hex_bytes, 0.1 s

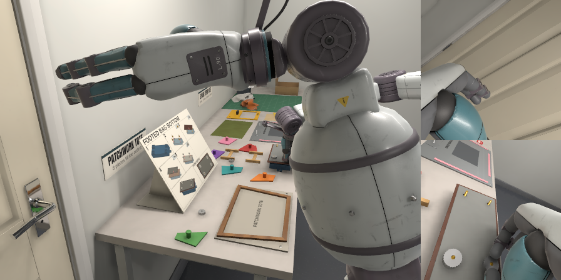R 348 587 1259, -2 100 1, 58 1 82, 8, tips 23 37 132, 27 75 135, 9 56 79. L -120 48 418, -73 9 68, 66 -19 73, 119, tips 21 14 152, 30 -130 154, 6 -130 154. Base. Camera 636, 0 36 93, 100 1 0

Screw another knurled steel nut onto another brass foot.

7F97F97FF7F88079BAFFF800800800800800800800800800800800800800800800000800800800800800800800800800800800800
